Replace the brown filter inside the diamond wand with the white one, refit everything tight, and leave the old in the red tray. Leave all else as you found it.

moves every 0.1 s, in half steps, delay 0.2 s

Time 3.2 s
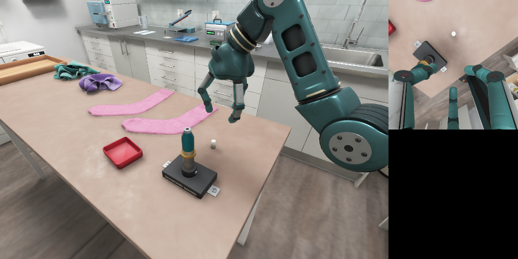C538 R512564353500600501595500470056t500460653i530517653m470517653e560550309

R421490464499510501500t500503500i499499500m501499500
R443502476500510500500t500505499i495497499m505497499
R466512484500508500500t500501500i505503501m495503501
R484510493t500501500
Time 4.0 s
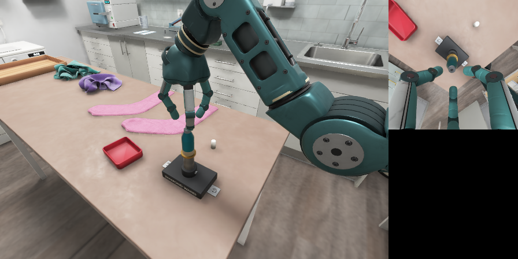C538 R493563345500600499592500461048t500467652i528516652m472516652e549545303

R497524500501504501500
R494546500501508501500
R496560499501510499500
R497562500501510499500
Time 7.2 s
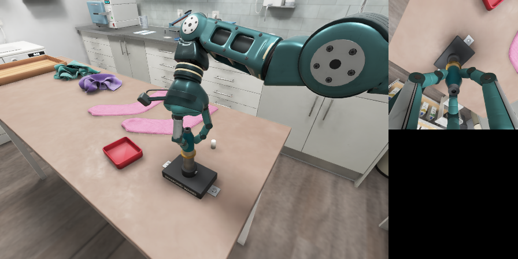C538 R492580345500600500540500592024t500480651i519511651m483510651e546521314

R499496499500506500500t500505498i493496497m507496497
Rt500499500i501500500m499500500
R499496499500506500500t500499500
R499498499500512500500t500498500i501501500m499501500
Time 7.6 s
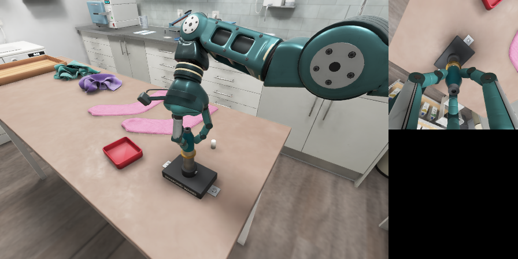C538 R492580345500600500543500590028t500478652i520512652m481511652e546522314

R500500500501520499500t500498500i501501500
R500500500501544499500t500497500i503502500m498501499
R500500500500570500500i502501500
R501502499500590500500
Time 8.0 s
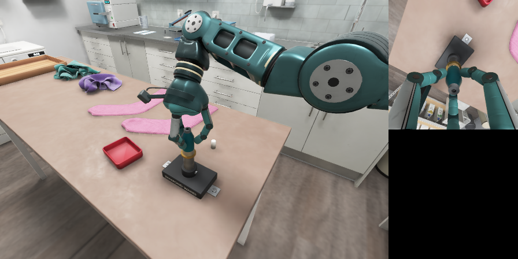C538 R492580345500600500564500577033t500475652i522513652m479512652e548530312

R501500499500604500500
R500500497500610500500t500499500m498501500
R499500499501610501500t500498500i501501500m497502501
R499500499501610501500t500498501
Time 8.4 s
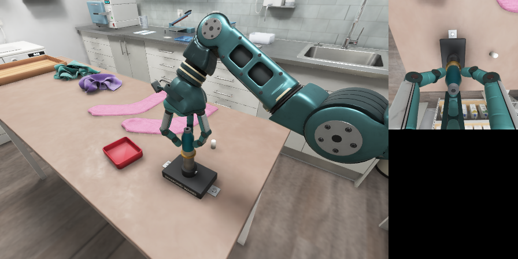C538 R492580345500600500598500520035t500474652i523513652m478513651e553547305

R499500499500602500500
R499500499500564500500
Rt500499500
hold
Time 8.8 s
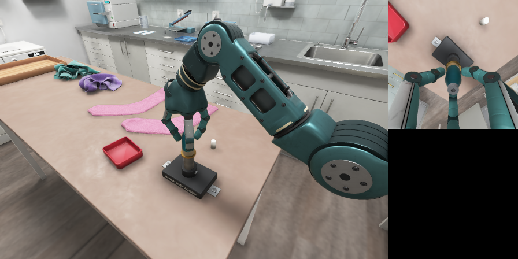C538 R492580345499600500588501453039t500472653i524514652m476514652e552553299

hold
R501500499500500500500
Rt500503500i498499500m502499500
R499500499500498500500t500505500i496498500m504498500
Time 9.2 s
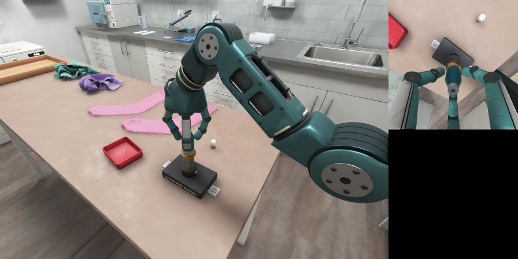C538 R492580345499600500588501452040t500472652i524514652m476514652e552553298

R500500500499494499500t500505500
R501500501499494499500t500505500i496498500m504498500
R501500501500494500500t500505500i496498500m504498500
R500500500500492500500t500500499i496498500m504498500
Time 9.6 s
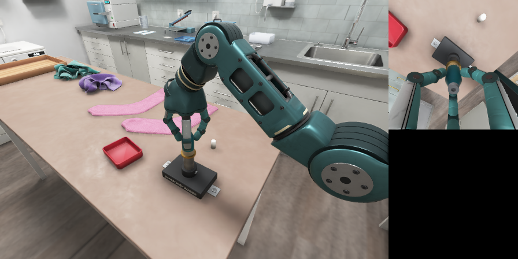C538 R492580345500600500589500454031t500476653i521512652m479512652e552553299

R501500499500486500500t500499500i501500500m504498500
R501500499500458500500t500504498i496498498m503498498
R500500500500428500500t500513496i488493494m511494494
R499500501500406500500t500517494i483490492m514492492
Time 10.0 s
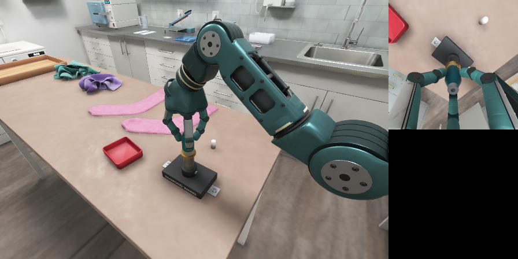C538 R492580344500600500595500470029t500476653i521512653m482510653e553552300

R499498501500396500500t500517493i481489490m515491491
R500498500499390501500t500517492i480488489m517490490
R500498500499392501500t500518492i478487488m519489489
R497498500499412501500t500518491i478487487
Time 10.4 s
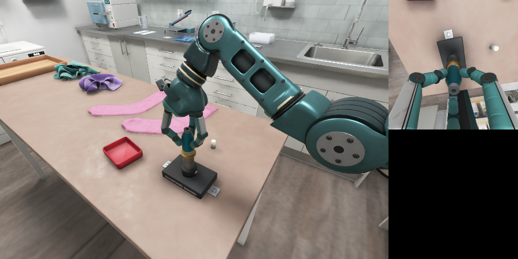C538 R492580345500600500590499544026t500478652i520511652m483510651e552543308

R497498500500432500500i478486487
R497498500500440500500i479487488
R499498499500450500500
R499498499500472500500
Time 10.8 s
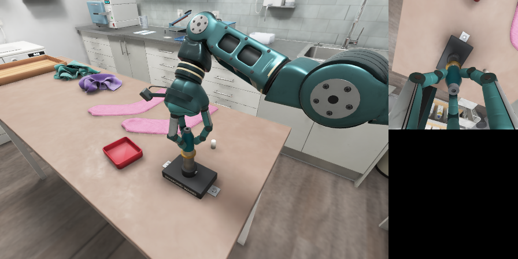C538 R493580345500600500548500588025t500479652i519511652m483510651e547527313

hold
Ri479486488
hold
Rt500512495i486491493m513492494
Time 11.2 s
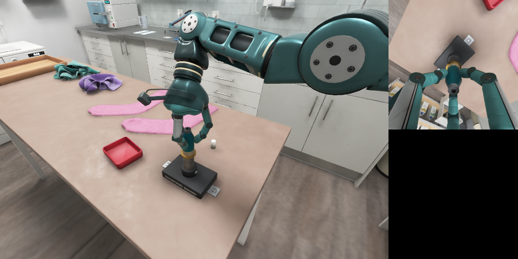C538 R493580345500600500540500591025t500479652i519511652m483510651e546520314

R497498497501502501500t500503499i496498499m503498499
R497498497501504501500t500499500i501500500m499500500
R499498499500506500500t500498500i501501500
R499500499500508500500i502501499m499501499
R499500499500512500500t500498499i502501499m499501499
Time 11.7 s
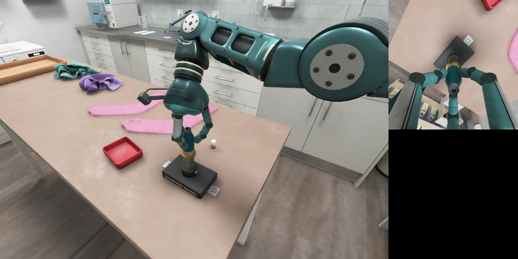C538 R492580345500600500543500590030t500477653i521512653m481511652e546523314

R500502500501524499500t500496500i504502500m496502500
R500502500501548499500t500496500m495503500
R500500500500574500500i502501500
R503500500500594500500t500498500m498501500
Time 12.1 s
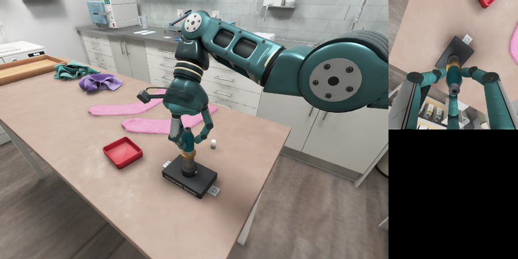C538 R492580345500600501555499583035t500474652i523513652m478512652e548531312

R503500500500606500500
R500500497500610500500
R498500496500610500500
R497500497500610500500
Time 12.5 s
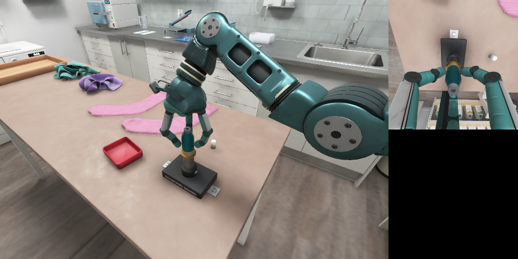C538 R492580345501600500597499526040t500472652i525514652m475514652e553547305

R499500499501598501500
R500500500501554501500
R500500500500516500500
hold
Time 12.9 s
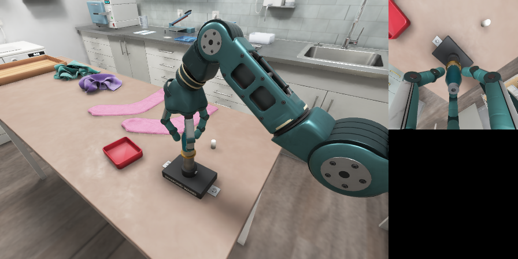C538 R492580344500600500589500454040t500472652i525514652m475514652e552553299

hold
R500500500500496500500t500503500i498499500m502499500
R500500500500494500500t500505500i497498500m503498500
R500500500501494499500
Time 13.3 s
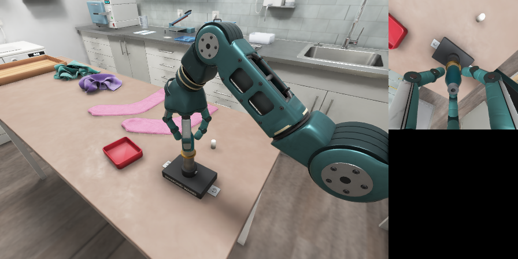C538 R492580345500600500588500453039t500472652i524514652m476514652e552553299

R501500499501494499500t500505500i497498500m503498500
R501500499500494500500t500505500i497498500m503498500
R500500500499486501500t500499500i497498500m503498500
R500500500500458500500t500499500i497498501m503498501
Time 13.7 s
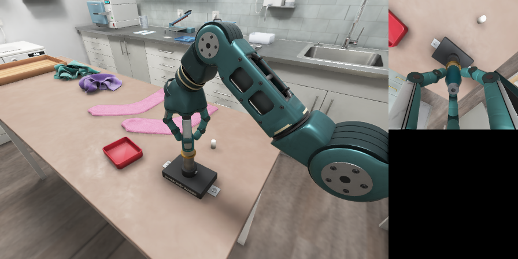C538 R492580345500600501590500456032t500477653i521512652m479512652e552553299

R501500499499428499500i501500500m503498500
R500500500499406499500t500504499i497498499m503499499
R499500501499394501500t500511496i488493494m510494495
R499500501499390501500t500517493i480489490m517490490
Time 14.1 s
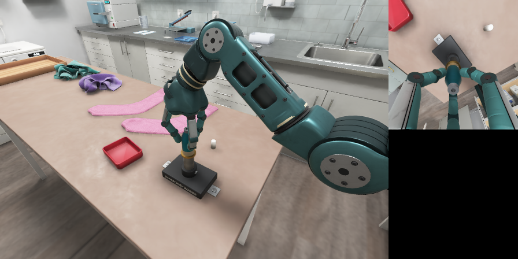C538 R492580345501600500600499504029t500476653i521512653m482510652e553549304

R499498501499394501500t500518492i478487488m520489488
R499498499499412501500
R499498499501430501500
R497498500501440501500t500514494i482490491m516491491
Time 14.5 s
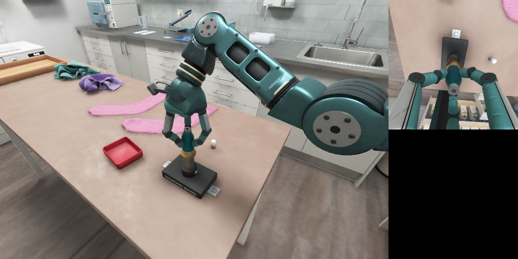C538 R492580345501600500574500567025t500479652i519511652m483510651e550535311

R499498499500450500500t500512494i484491491m515492492
R499498499500472500500t500514493i481490490m517491490
R499498499500490500500t500516492i479489488m519490489
Ri479488488
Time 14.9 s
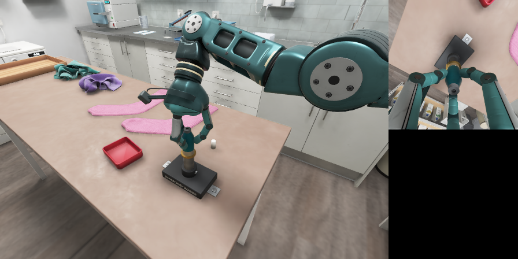C538 R493580345500600500541500591026t500479652i519511652m483510651e546522314

Ri479489488
Rt500511495i486492493m513493493
R497498497500504500500t500503499i496498499m503498499
R497498497500506500500t500499500i501500500m499500500
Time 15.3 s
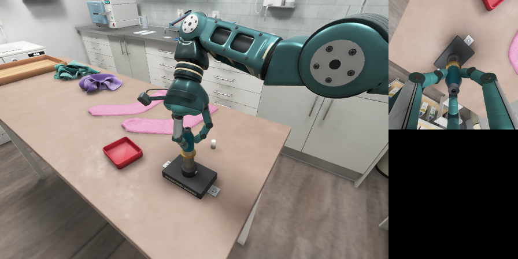C538 R493580345500600500540500592025t500479652i519511652m483510651e546521314

R499498499500506500500t500498500i501501500m499501500
R499498499500508500500t500498500i502501500m499501500
R499500499500512500500t500497500m499501500
R500500500501524499500t500496500i503502499m498501499
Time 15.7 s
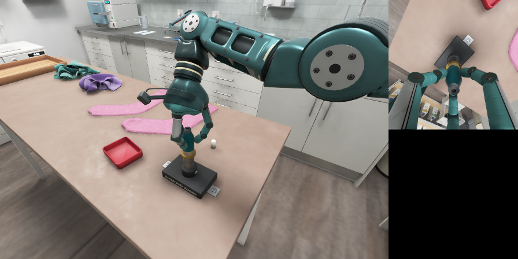C538 R492579345500600500545500589031t500476652i522512653m480512652e546523313

R501502501501548499500t500497500m498501499
R500502500500574500500i502501500
R500500500500594500500m498501500
R501500499500606500500t500499500m498501501
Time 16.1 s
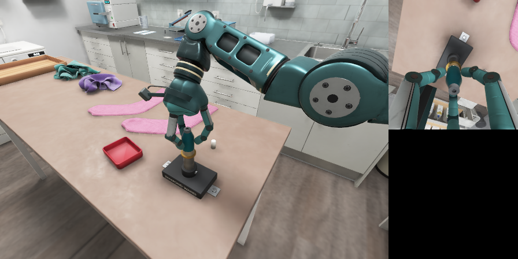C538 R492580345501600500578499562037t500473652i524514652m478513651e550536311

R500500497501610501500m498501501
R500500497501610501500
R500500497500610500500
R499500499500598500500
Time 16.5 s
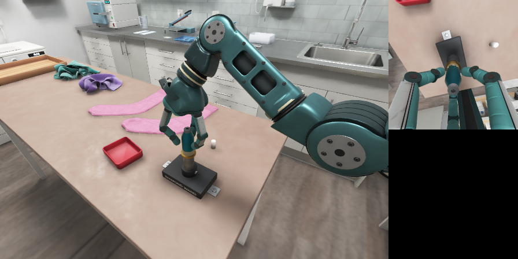C538 R492580345500600500600500495039t500472652i524514652m477514652e553550303

R497500500501554501500
R500498500500516500500
R501500501
hold
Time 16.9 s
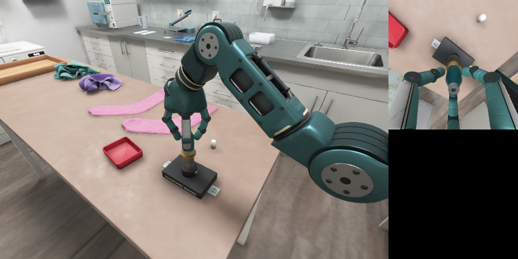C538 R492580345500600500588500452039t500472652i524514652m476514652e552553299

hold
R500500497500498500500t500503500i497498500m503498500
R500500497500496500500t500505500i496498500m504498500
R501500499500494500500i496498500
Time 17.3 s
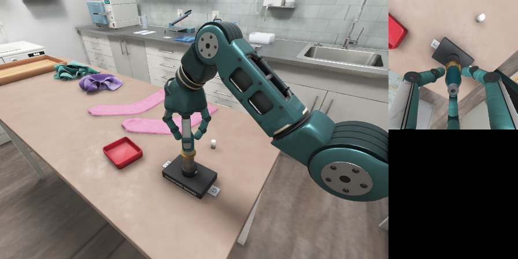C538 R492580345500600500588500453036t500473652i523513652m477513652e552553299

R501500501500494500500t500504500i496498500m504498500
R501500501500492500500t500499500i496497500m504498500
R500500500500486500500i499500500m504498500
R500500500500458500500t500499500m504498500
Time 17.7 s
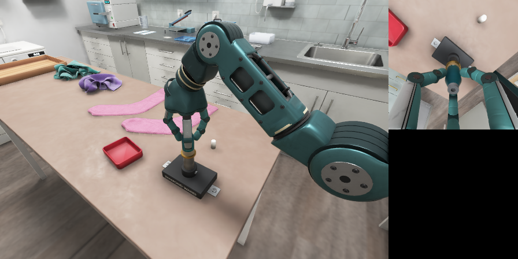C538 R492580345500600500590500457029t500476653i520512653m481511652e553553299

R500500500500428500500t500507497i492495496m507496496
R499500501500406500500t500514495i484491492m514492492
R499500501500394500500t500519492i477486487m520488487
R499498501500390500500
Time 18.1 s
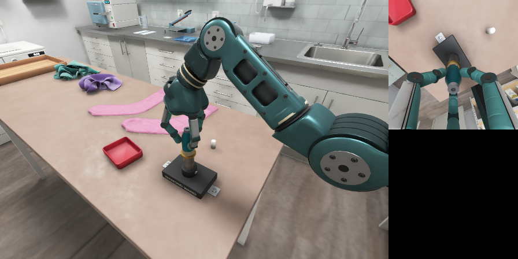C538 R492580344501600500600499504027t500477652i520512653m483510652e553549303

R499498501499394501500t500516493i477487487
R497498500499412501500i477487487
R496498502499430501500
R496498502500438500500
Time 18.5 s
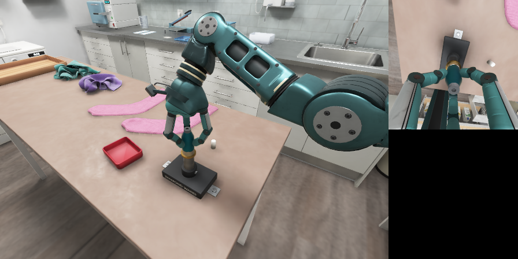C538 R493580345500600500565500576026t500478652i520511652m484509651e550536311

R496498499500448500500
R496498499500472500500
hold
R494498497501498499500
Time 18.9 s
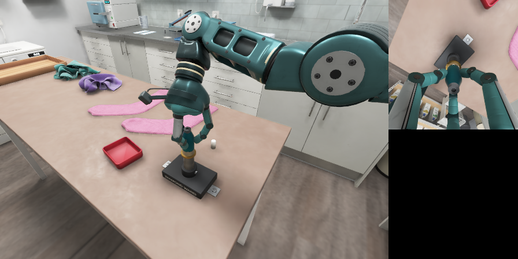C538 R493580345499600500541500591026t500478652i520511652m484509651e546522314

hold
hold
R499500499i477488487m520490489
Ri477488487m520490489
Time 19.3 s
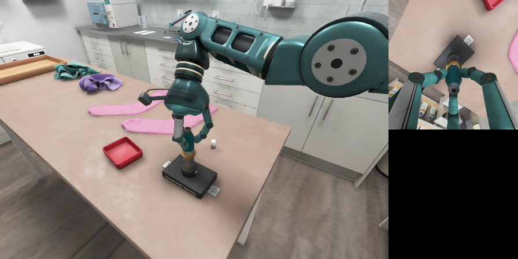C538 R493580345500600500540500592026t500478652i520511652m484509651e546521314

Ri477488487m519490489
Ri477488487m519491489
R499500499500500500500i477488487m519491489
Ri477488487m519491489
Ri476488487m519491489
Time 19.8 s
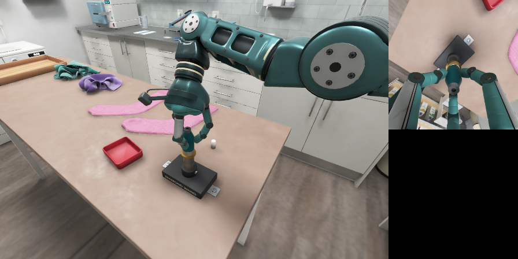C538 R493580345499600500540500592025t500478652i520511652m484509651e546522314

R499500499i476488487m519491489
Rt500514494i480490489m517492491
R497500497500502500500t500506498i491496497m507497497
R494498497500506500500t500499500i500500501m499500500
R494498497501506499500t500499500i501500500
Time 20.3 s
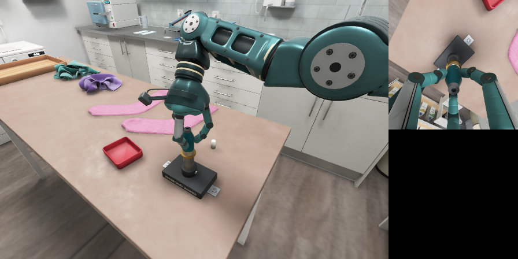C538 R493580345499600500540500592026t500478652i520512652m484509652e546523314

R496498499501506499500t500498500i501501500m499501500
R497500497500510500500t500498499i502501499m499500499
R499500499499516499500t500496500i504502499m497502499
R500500500499538499500m495503499
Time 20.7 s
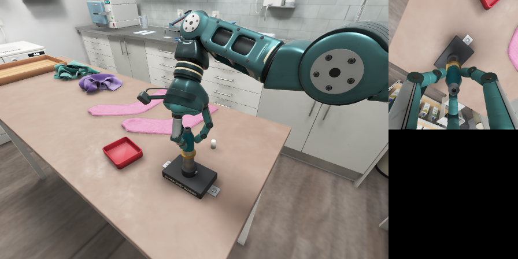C538 R492580344500600500547500588032t500475652i522513653m480512652e547525313

R501500501500564500500t500497501m494504500
R503502500501588501500
R501500499500602500500m498501501
R500500497500608500500t500499500
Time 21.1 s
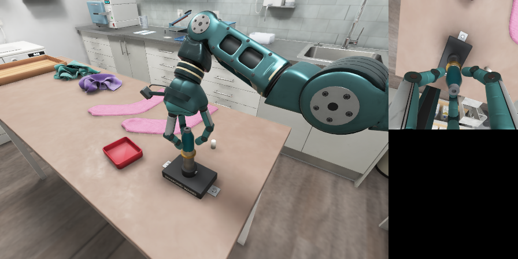C538 R492580345500600500580500561041t500472652i525514652m475515652e551539310

R499500499500610500500
R500500497500610500500
R499500499500608500500
R499500499501574501500
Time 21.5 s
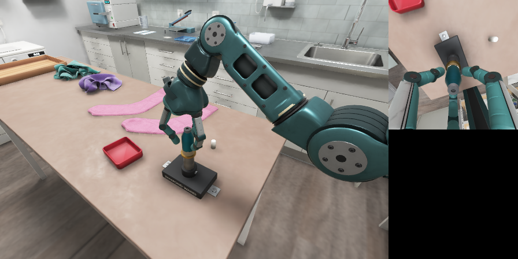C538 R492580345500600500599500483042t500471652i525515652m474515652e553551302

hold
R500500500501504499500
hold
hold
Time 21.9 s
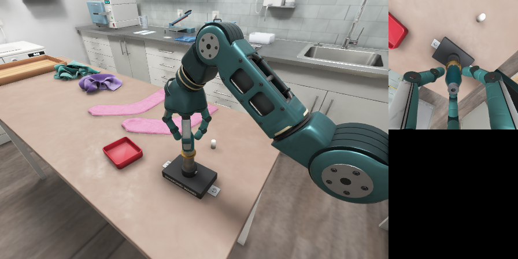C538 R492580345500600501588501452042t500471652i525515652m474515652e552553298

R501500499499498499500t500502500i499500500m501499500
R501500499499494499500t500505500i496498500m504498500
R500500500500494500500
R500500500500494500500t500505500m504498500
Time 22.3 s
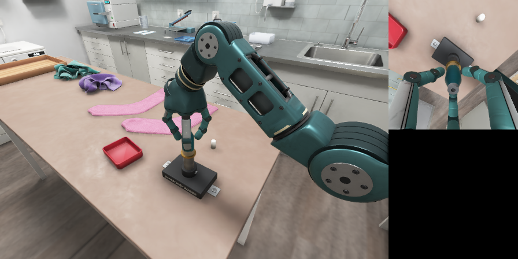C538 R492580344500600500589500454037t500474652i524514652m476514652e552553299

R500500500500492500500t500505500i496498500m504498500
R500500500500486500500t500501500i496498500m504498500
R500500500500460500500t500499500m504498500
R501500499500428500500i501500500m504497500
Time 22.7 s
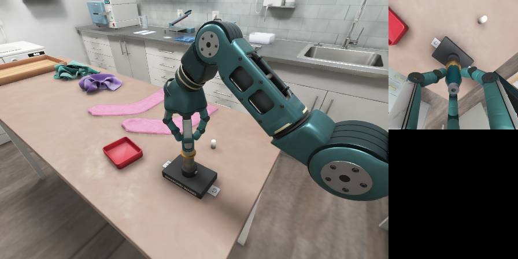C538 R492580345501600500593500464030t500476653i521512653m480511653e552553299

R500500500499406501500m502499500
R499500501497394500500t500508497i491495496m507496496
R499500501500390500500t500515494i482490491m515491491
R499498501499394501500t500519492i476486487m521488487
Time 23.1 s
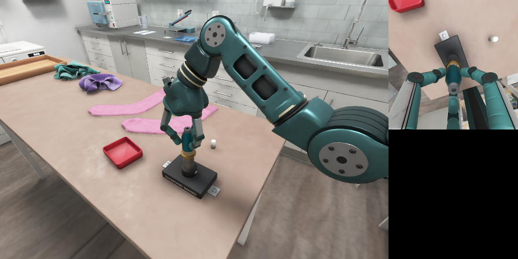C538 R493580344501600500597499524029t500476652i522512653m482510653e553546306

R497498500499412501500
R497498500499432501500
R497496500500442500500
R497498500500448500500i478488488
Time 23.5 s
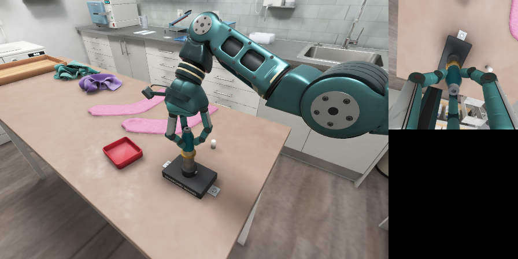C538 R493580345500600500557500582025t500479652i520511652m483510652e549532312

R497498497501470501500t500513494i481490491m517490491
R497496497501490501500t500515493i479489489m519489489
Rt500516492i478488488m520489488
R497498497i478488488
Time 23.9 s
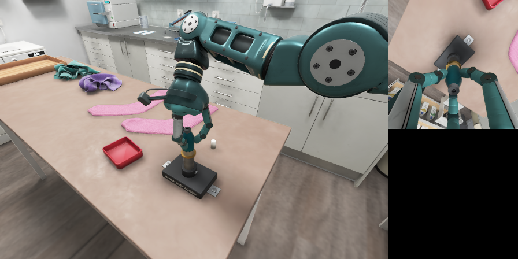C538 R493580345500600500540500592026t500479652i520511652m483510652e546521314

Rt500511495i484491492m515492492
R497498497500504500500t500503499i495497498m504498498
R497498497500506500500t500499500i501500500m499500500
R497498497500506500500t500498500i501501500m499501500
R499498499501508499500t500498500i501501500m499501500
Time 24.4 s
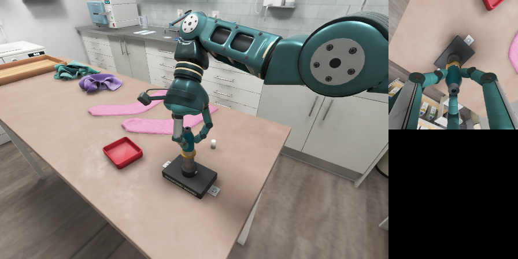C538 R493580345500600499542501591028t500478652i521512652m482510652e546522314

R499500499501512499500t500497500i502501500m499501500
R500502500500522500500t500496500i503502500m496502500
R500502500501546501500t500496500i503502500m495503500
R501502501501572499500i502501500
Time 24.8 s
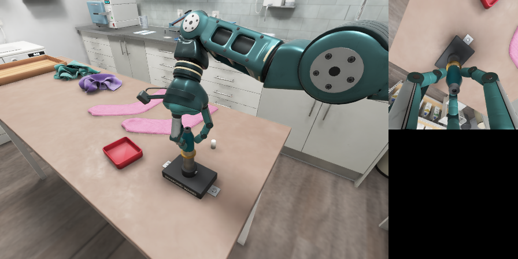C538 R492579344500600500550500586034t500475652i523513653m479512653e547526313

R501500501500592500500m498501500
R500500500500604500500
R500500497500610500500
R500500497501612501500
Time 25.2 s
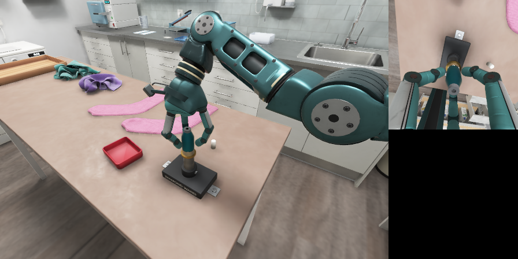C538 R492580345501600500592500538040t500472652i525514653m475514652e552544307

R500500497501610501500
R499500499500600500500
R499498499500560500500
hold
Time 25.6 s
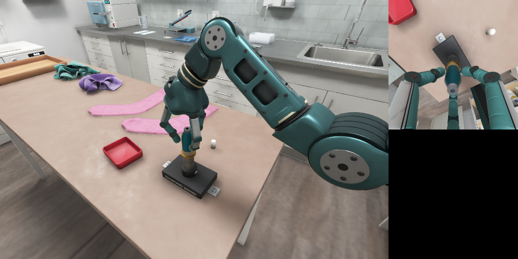C538 R492580345500600500595500468040t500472652i525514653m475514652e553553299

R500502500
hold
Rt500503500i497498500m503498500
R500500500500498500500t500504500i495497500m504497500
